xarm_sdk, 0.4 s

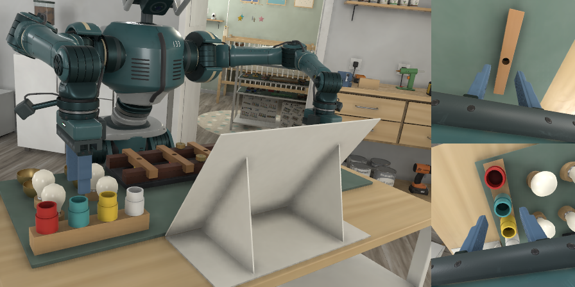R 596 -404 132, 0 0 -100, -100 2 0, 54. L 521 337 78, 0 0 -100, 100 -5 0, 42. Base. Camera 1290 -630 444, -76 58 -30, 58 81 10
right.set_servo_cartesian([595.8, -403.7, 131.6, -179.9, 0.1, -91.0])
right.set_gripper_position(417)
left.set_servo_cartesian([521.3, 337.4, 78.0, -179.8, 0.1, 87.3])
left.set_gripper_position(321)
base.move(0.0, 0.0, 0.0)

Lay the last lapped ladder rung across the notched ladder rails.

right.set_servo_cartesian([595.8, -403.7, 131.9, -179.9, 0.1, -91.0])
left.set_servo_cartesian([525.8, 344.9, 53.3, -180.3, 0.1, 89.3])
base.move(-0.1, 0.0, 0.0)
